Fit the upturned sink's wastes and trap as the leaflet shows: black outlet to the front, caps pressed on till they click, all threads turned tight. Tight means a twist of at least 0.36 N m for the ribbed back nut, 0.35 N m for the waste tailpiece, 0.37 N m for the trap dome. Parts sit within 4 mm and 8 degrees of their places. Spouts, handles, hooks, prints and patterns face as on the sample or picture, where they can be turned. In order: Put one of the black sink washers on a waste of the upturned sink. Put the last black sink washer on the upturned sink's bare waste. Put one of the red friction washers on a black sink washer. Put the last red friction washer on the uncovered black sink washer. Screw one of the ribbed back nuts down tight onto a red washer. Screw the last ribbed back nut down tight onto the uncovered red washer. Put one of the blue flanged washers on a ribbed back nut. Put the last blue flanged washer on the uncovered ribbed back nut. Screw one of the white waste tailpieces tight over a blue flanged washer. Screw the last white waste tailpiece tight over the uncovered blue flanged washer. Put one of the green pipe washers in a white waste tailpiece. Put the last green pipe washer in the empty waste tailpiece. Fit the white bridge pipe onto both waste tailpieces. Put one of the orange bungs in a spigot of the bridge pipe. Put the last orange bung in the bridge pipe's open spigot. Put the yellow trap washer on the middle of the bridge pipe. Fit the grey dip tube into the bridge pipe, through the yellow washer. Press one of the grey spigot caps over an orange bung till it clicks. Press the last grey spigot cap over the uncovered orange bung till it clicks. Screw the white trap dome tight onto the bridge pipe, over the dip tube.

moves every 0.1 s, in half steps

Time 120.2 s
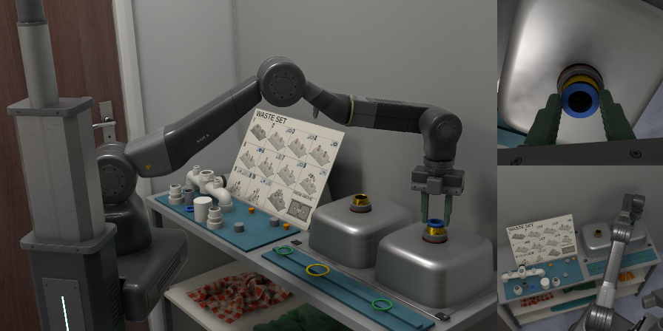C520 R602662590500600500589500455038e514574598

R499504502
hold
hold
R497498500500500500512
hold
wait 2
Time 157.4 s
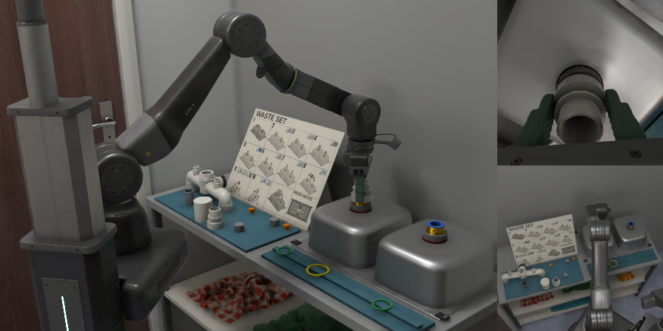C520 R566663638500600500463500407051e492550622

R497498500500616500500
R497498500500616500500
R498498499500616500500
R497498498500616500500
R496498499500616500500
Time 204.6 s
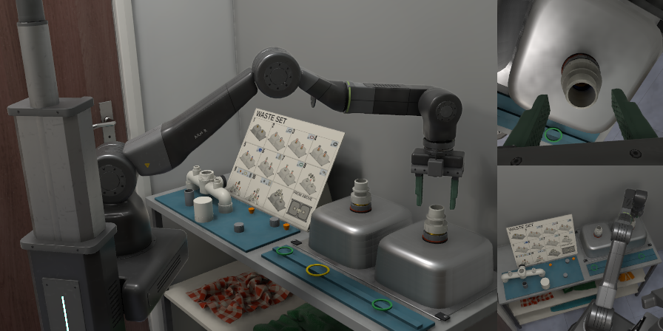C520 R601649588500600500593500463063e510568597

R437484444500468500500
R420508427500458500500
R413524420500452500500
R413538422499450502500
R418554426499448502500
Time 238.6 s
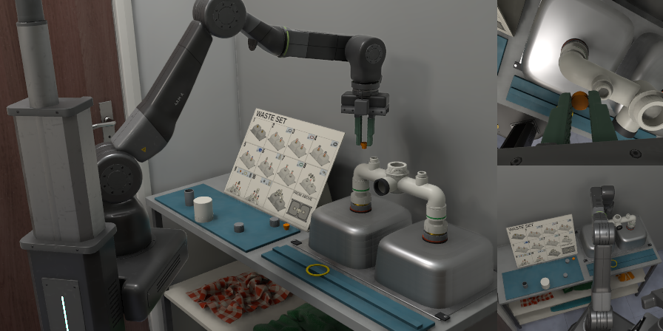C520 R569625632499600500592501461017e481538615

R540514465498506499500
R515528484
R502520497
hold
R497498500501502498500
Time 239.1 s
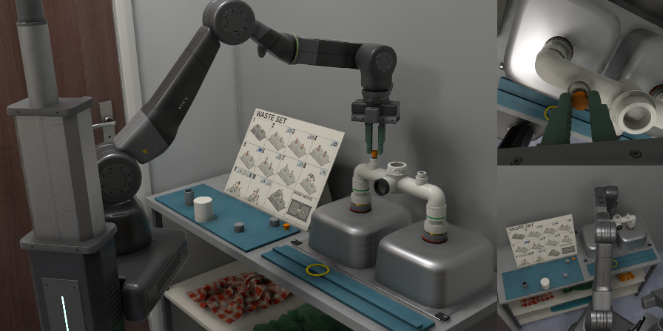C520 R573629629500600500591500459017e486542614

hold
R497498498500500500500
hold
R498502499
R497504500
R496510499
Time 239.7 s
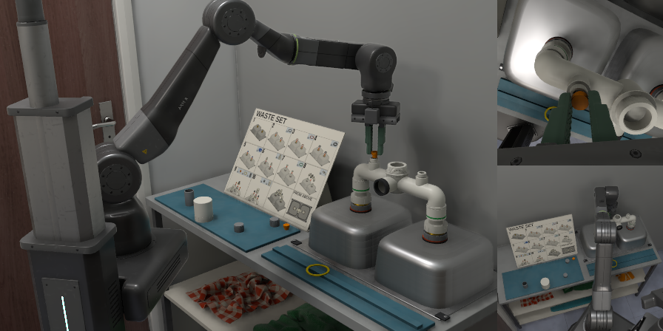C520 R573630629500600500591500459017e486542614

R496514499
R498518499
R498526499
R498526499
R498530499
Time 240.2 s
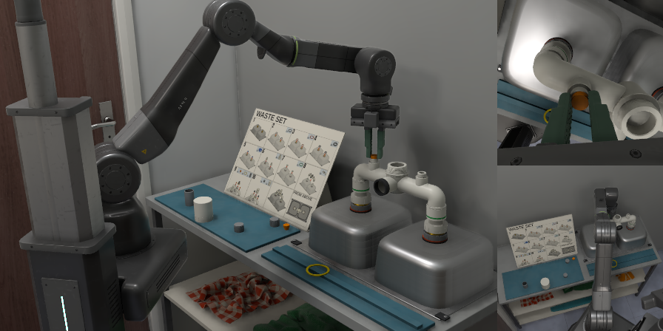C520 R573632629501600500591500459017e487542614

R498530499
R498528499
R498516499
R498504499
R498502499
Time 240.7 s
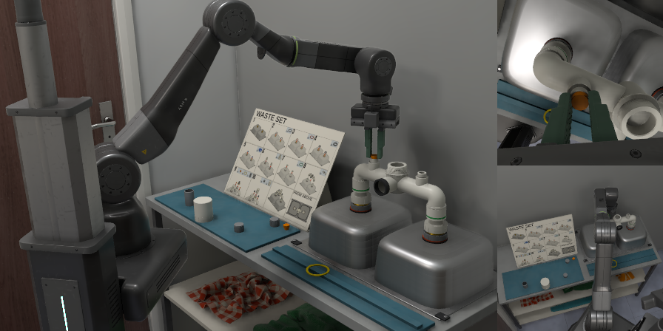C520 R573632629500600500591500459017e487542614

hold
hold
R497498500
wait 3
R497498498500500500512
hold
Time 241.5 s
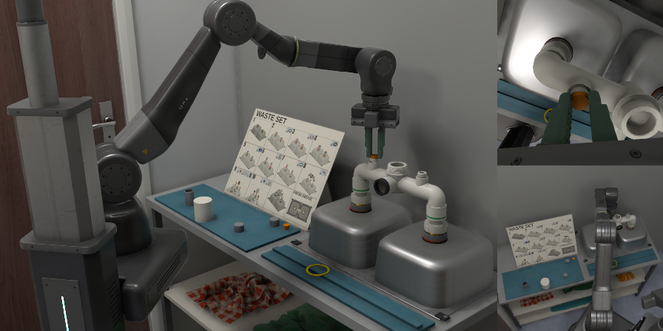C520 R573632629500600500591500459017e486542614

hold
hold
R497498500
hold
R497490500
R494472501500496500500
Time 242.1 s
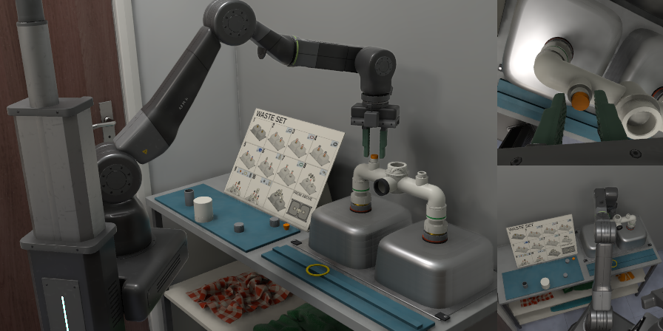C520 R573631629500600500591500459029e486542614

R481462508500490500500
R455472526500484500500
R430494541500476500503
R413522554500470500500
R406546559500466500500
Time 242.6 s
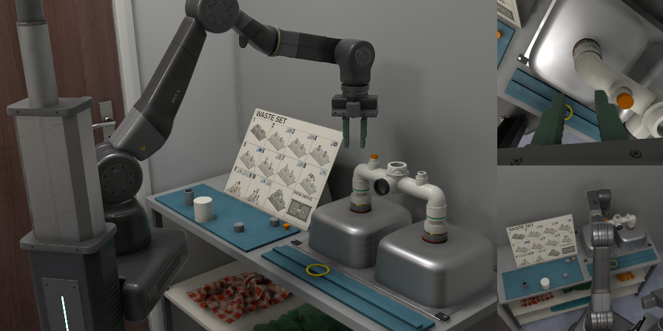C520 R559628638500600500597500476032e476534617

R405558557500464500500
R409562555500464500500
R410568554502464501500
R415576550502464501500
R422584548500462500500
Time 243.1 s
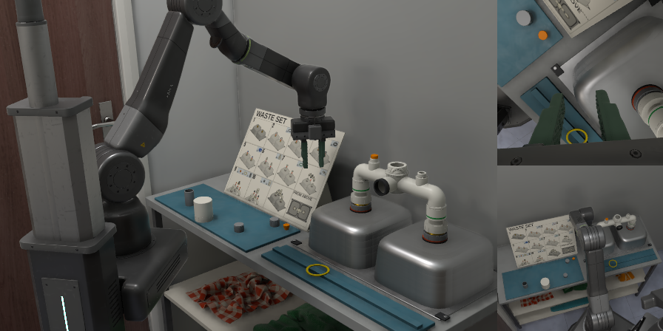C520 R534647653500600500599500511032e467532625

R428592543500462500500
R439600536502464501500
R449604529502466501500
R463608522500468500500
R476598512501472498500
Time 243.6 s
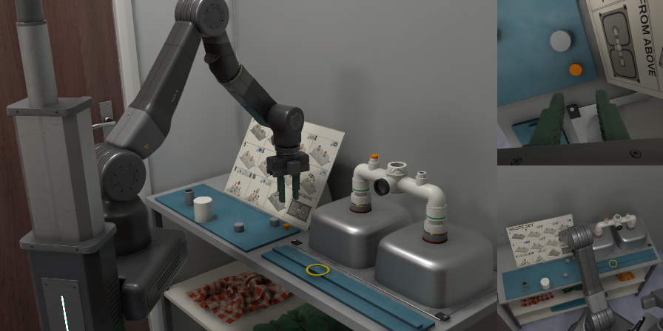C520 R519676663500600499590501545032e470542640

R486574505501482498500
R494544501500490500500
R497518500502494501500
R498502499
hold
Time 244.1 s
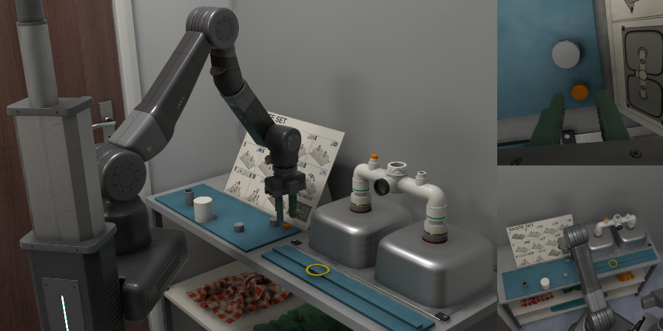C520 R517687664500600500584500554032e475549645

hold
R498510499
R498522499
R498524499
R497520498
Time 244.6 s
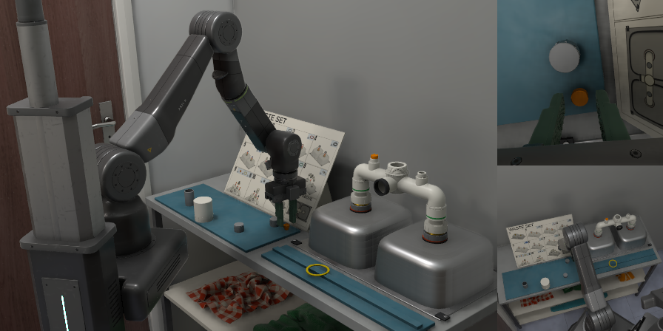C520 R518692664499600500584500554032e476551646

R497512498
R498504499500500500476
hold
hold
hold
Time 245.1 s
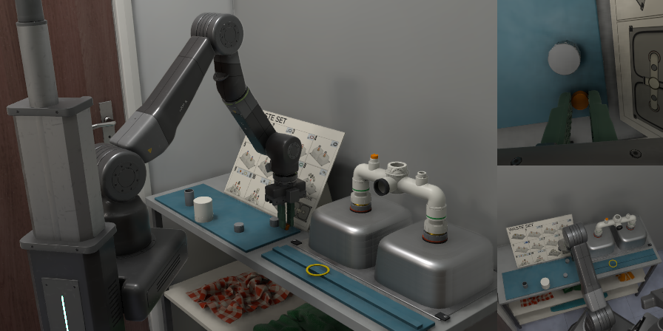C520 R517693663499600500584500554017e477553647

hold
hold
R498494499
R500472497501504498500
R504446495501508498500
R518416484500514500500
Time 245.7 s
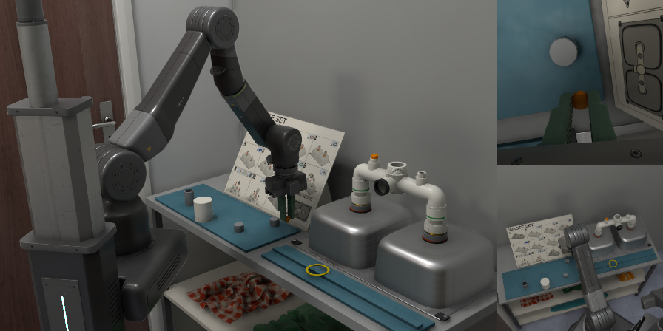C520 R518685663500600501587500550016e475548644

R532396469499520502500
R545390459500524500500
R554392453498526499500
R559396447497528500500
R563402445500528500500
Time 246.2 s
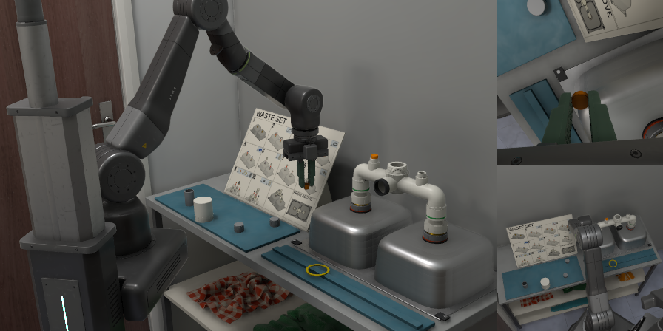C520 R533656650500600500596500527016e470535627

R565406442500528500500
R567408440498528499500
R572414437498528499500
R577420433500530500500
R581428432500530500500
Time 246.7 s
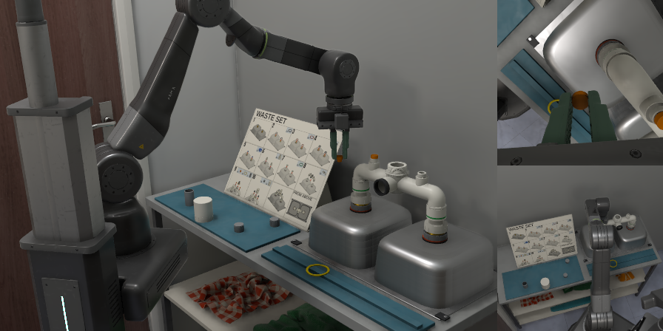C520 R554632633500600500600500499016e472532615

R584438428500528500500
R589452425498528499500
R593464420498528499500
R596478420500526500500
R597492418500526500500
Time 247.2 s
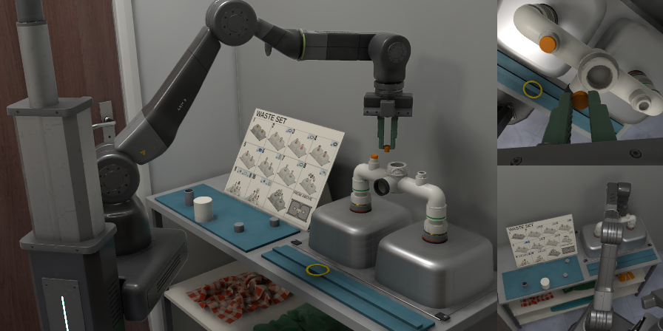C520 R580621611499600500596501473016e488541607

R590508423498524499500
R578522432500522497500
R549532457500516497500
R520536480500508497500
R504522495
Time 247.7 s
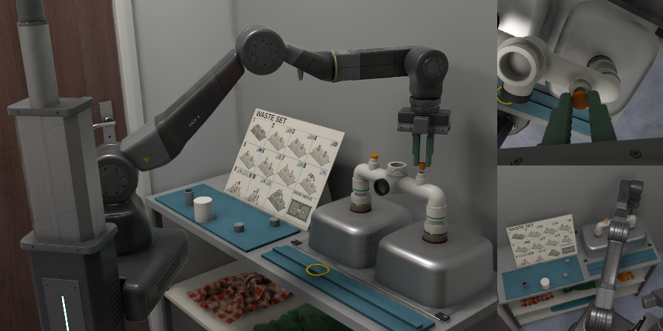C520 R595629599500600500591500459016e503557601

R498508499500500500500
hold
hold
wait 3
R496498502
hold
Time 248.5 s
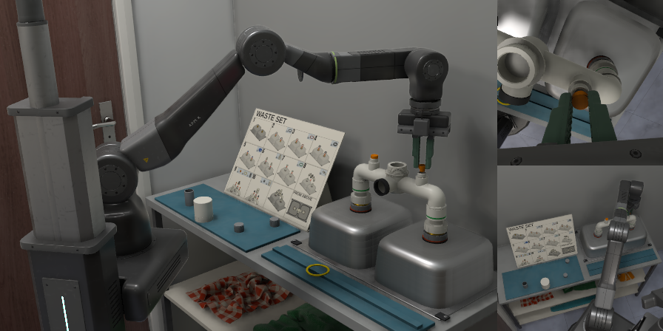C520 R595629599500600500591500459016e503557601

hold
hold
R496500499
R494504498
R495508496
R497514498
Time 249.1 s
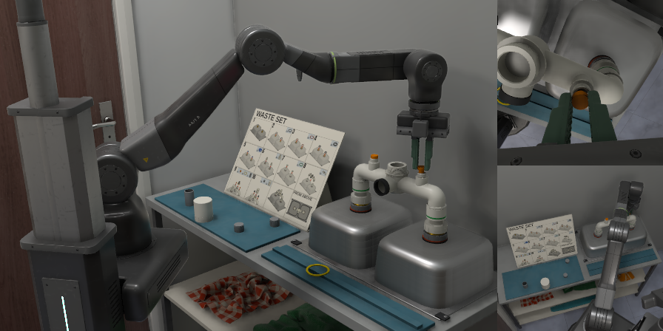C520 R595630598500600500591500459016e503557601

R497518500
R497526500
R497530500
R497528500
R497530500
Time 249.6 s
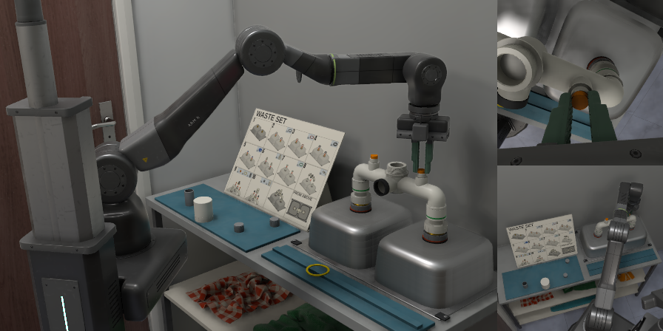C520 R595632598501600500591499459016e503557601

R496528499
R496516499
R494504501
R494502501
hold
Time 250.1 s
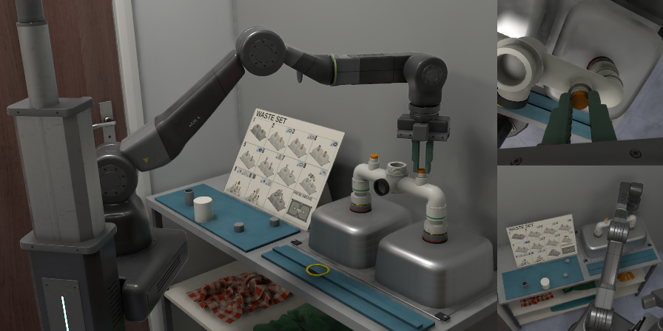C520 R595632598500600500591500459016e503557601

hold
R497498500500500500500
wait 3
R497498500500500500512
hold
hold
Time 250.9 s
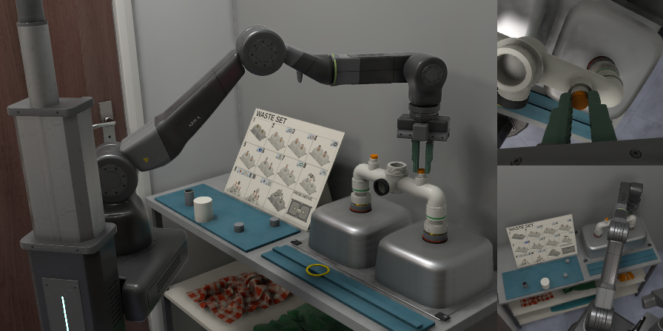C520 R595632598500600500591500459016e503557601

hold
hold
hold
R496492499
R488476499500496500500
R467466500500488500500
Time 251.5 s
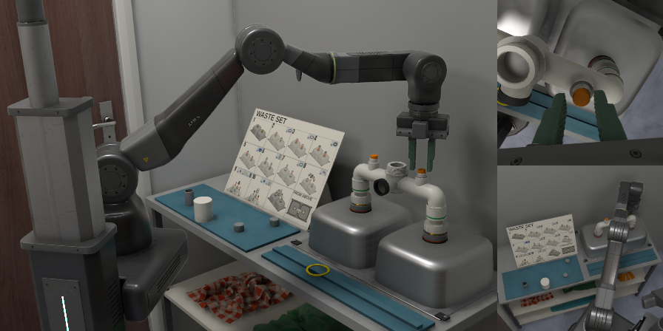C520 R594630598500600500592500460028e502556601

R430472499500480500500
R399486500500472500540
R382502499500468500540
R376516497500464500540
R376530497499462502535
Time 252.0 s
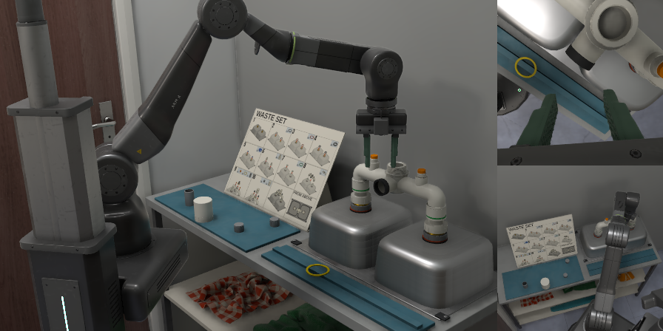C520 R567628598501600500599499486058e481534600

R382544499499462502500
R394566499500460503500
R410584498502460501500
R427602499500462500500
R444612500500462500500
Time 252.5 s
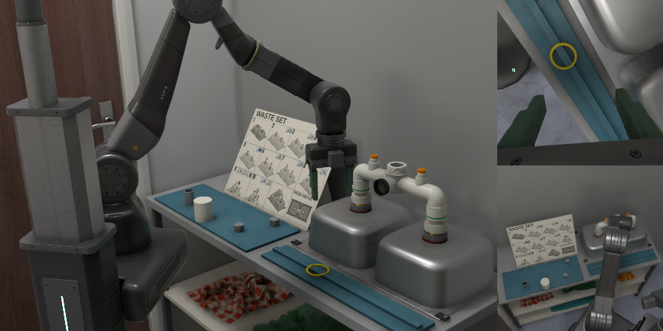C520 R541649598500600500597499524071e471528600

R459618501499462502500
R472620501499462502500
R482618501500466500500
R488604499501472498500
R493576499500478500500
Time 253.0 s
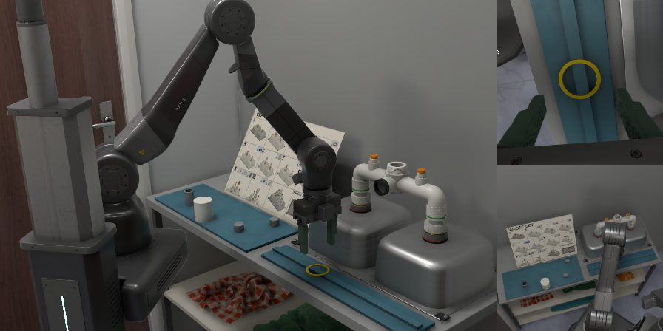C520 R534681598500600500584500555071e489541605

R496546499500488500500
R497520500
hold
R498498499500500500500
hold
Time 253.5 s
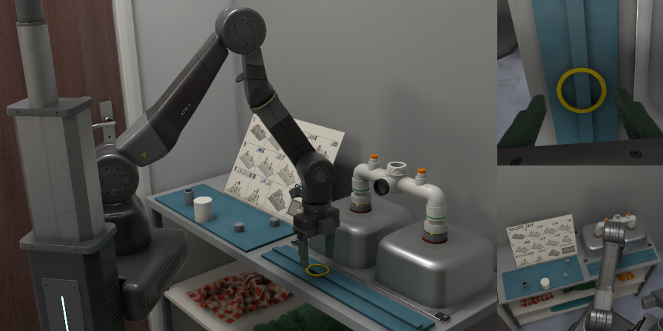C520 R533687598500600500580500560071e493546605

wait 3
R500498500
hold
hold
R500516500
R500532500
R500534500
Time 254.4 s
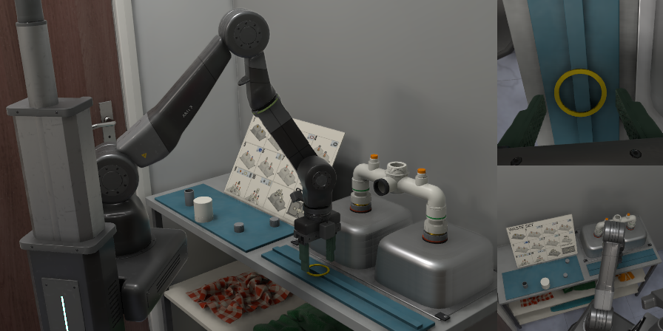C520 R534691597499600500580500560071e495548606

R497528500
R497518500
hold
hold
R498498499501500498483
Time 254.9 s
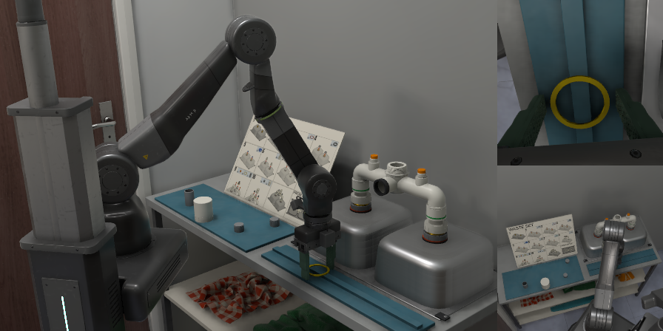C520 R534695598499600500580500560071e498552606

hold
hold
hold
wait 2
R499498502
R499492502
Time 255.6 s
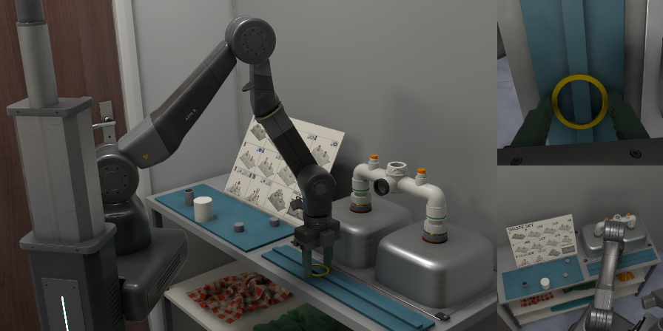C520 R534695598500600501580500560054e498551606

R497484500
R498478499
R500474500
R500482500
hold
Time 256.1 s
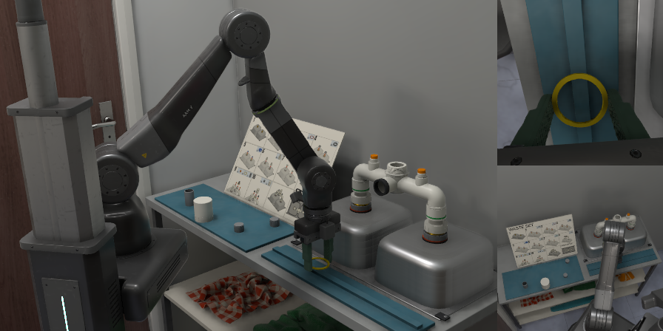C520 R534690598500600501580500560054e495548606

hold
R497474500
R499446502
R502414501
R507392501
